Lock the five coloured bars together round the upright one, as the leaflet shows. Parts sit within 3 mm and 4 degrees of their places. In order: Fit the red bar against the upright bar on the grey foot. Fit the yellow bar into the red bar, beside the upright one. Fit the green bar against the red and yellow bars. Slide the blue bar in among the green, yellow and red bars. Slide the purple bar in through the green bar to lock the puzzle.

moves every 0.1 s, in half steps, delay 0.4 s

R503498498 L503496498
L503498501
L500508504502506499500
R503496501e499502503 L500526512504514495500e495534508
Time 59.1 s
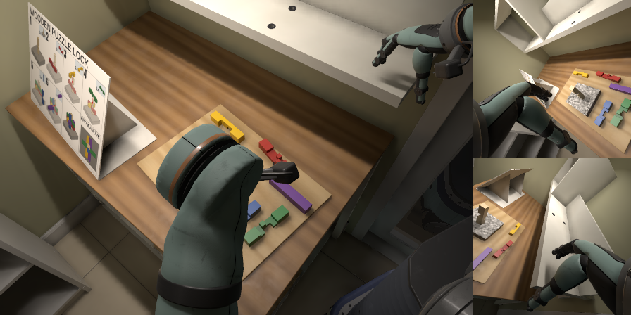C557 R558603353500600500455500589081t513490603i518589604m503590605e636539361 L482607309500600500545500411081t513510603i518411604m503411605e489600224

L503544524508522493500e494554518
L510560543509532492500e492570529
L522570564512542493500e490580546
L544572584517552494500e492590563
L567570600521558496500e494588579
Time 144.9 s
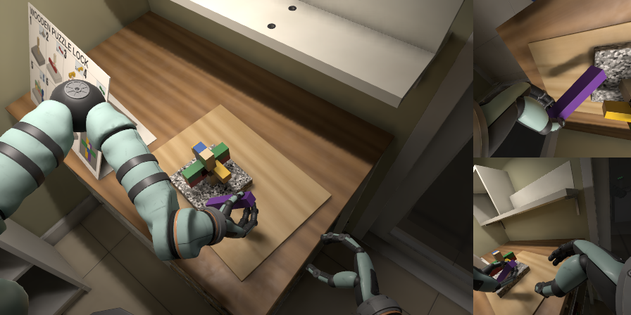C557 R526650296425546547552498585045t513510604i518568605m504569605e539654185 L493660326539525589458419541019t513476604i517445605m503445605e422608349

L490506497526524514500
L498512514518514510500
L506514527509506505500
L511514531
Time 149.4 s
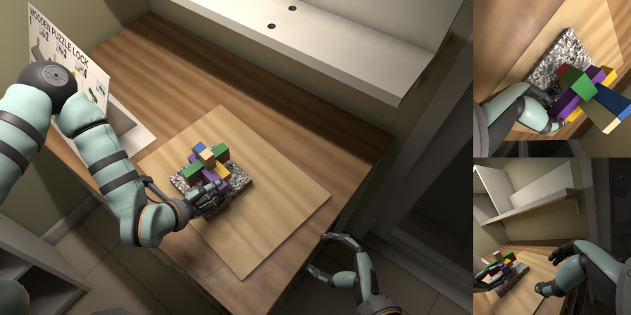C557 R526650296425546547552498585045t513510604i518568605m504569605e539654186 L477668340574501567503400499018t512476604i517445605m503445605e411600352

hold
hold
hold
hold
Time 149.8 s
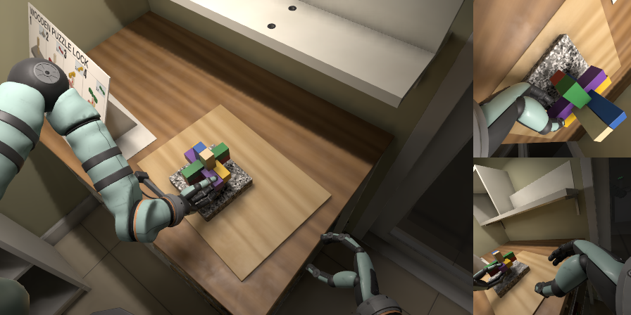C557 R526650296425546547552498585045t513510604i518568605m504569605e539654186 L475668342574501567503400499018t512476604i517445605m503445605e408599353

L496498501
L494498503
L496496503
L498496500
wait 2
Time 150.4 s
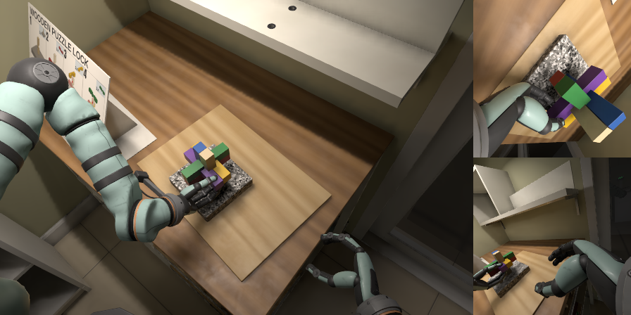C557 R526650296425546547552498585045t513510604i518568605m504569605e539654186 L475668343574501567503400499018t512476604i517445605m503445605e408599353

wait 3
Lt500493498i500505499m500503499
Lt499500500i500501500m500501500
Lt500501500i500499500m500499500
Lt500501500i500498500m500498500
Lt500502500i500498500m500497500
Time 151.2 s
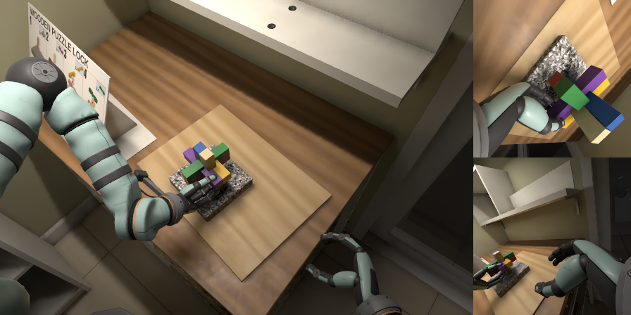C557 R526650296425546547552498585045t513510604i518568605m504569605e539654186 L475668343574501567503400499018t512476604i517445605m503445605e407599353

Lt500502500i500497500m500497500
Lt500504500i500496500m500496500
hold
hold
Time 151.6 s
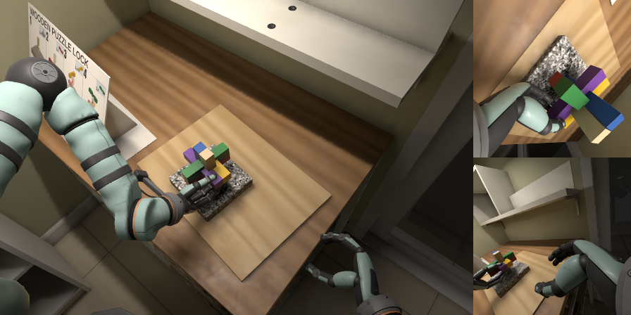C557 R526650296425546547552498585045t513510604i518568605m504569605e539654186 L475668343574501567503400498023t512478604i517443605m503443605e407599353

hold
hold
Li501500500
Lm501500500
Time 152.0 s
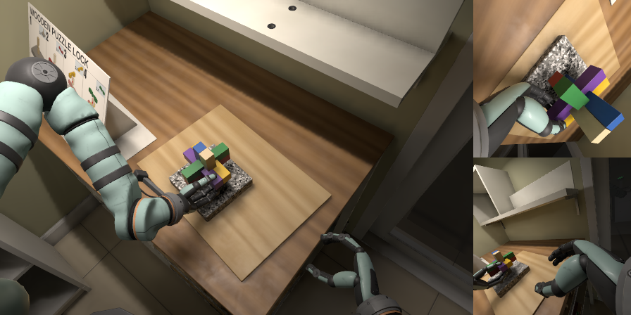C557 R526650296425546547552498585045t513510604i518568605m504569605e539654186 L475668343574501567503400498030t512482604i517439605m503439605e407599353

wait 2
L482496485t501505500i500496500m500495500e498500500
L467496468t501503500i500498500m500497500e494510501
L471496454t500508500i500493500m500493500e502524500
L484498444500500498500t500511500i500489500m500490500e518534497
L507498434
L528498429500500500500
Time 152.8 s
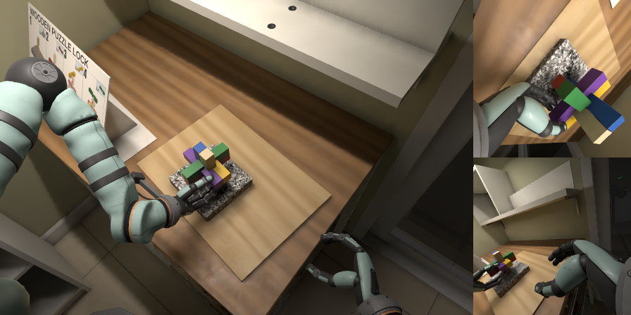C557 R526650296425546547552498585045t513510604i518568605m504569605e539654186 L472668341574501567503400499035t513484604i518437605m504437606e407599353

L538498428
L538498430
L531496439e556542472
L523496452
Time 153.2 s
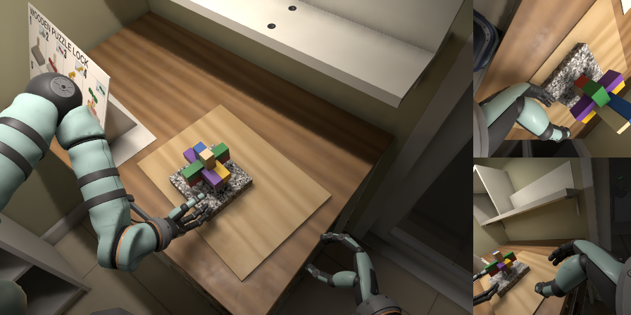C557 R526650296425547547552498585045t513510604i518568605m504569605e539654186 L471668328574501567503400499055t513494604i518427606m504427606e411606352

L510498474
L501498492
hold
hold
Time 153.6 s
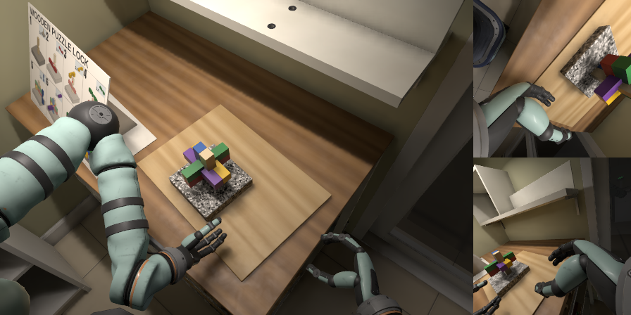C557 R526650296425546547552498585045t513510604i518568605m504569605e539654186 L479667314574501568503400499057t513496604i518426605m504426606e425618346

hold
hold
hold
hold
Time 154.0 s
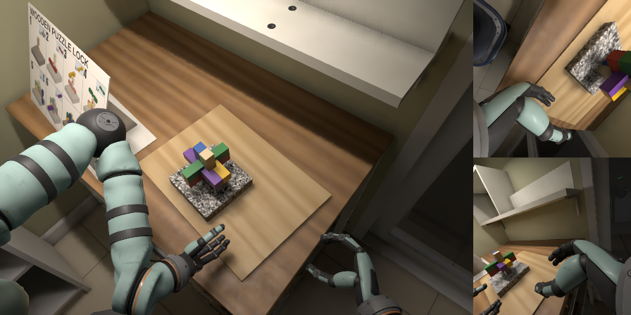C557 R526650296425546547552498585045t513510604i518568605m504569605e539654186 L480668312574501567503400499057t513496604i518426605m504426606e428621344

hold
hold
hold
hold
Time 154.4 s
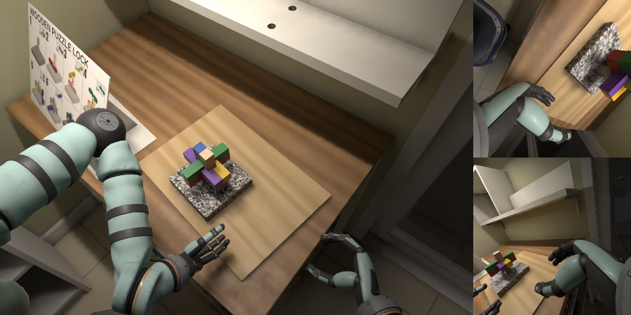C557 R526650296425546547552498585045t513510604i518568605m504569605e539654186 L480668312574501567503400499057t513496604i518426605m504426606e427621344

hold
hold
hold
hold
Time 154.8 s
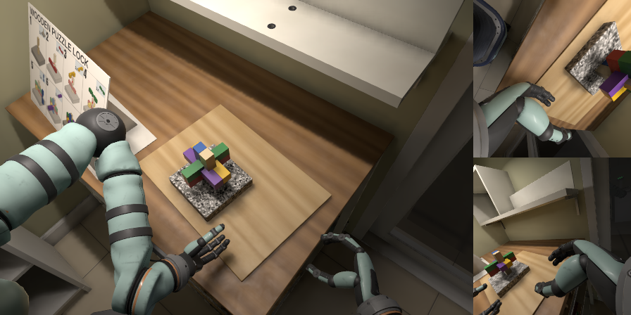C557 R526650296425546547552498585045t513510604i518568605m504569605e539654186 L480668312574501567503400499057t513496604i518426605m504426606e427621344

done
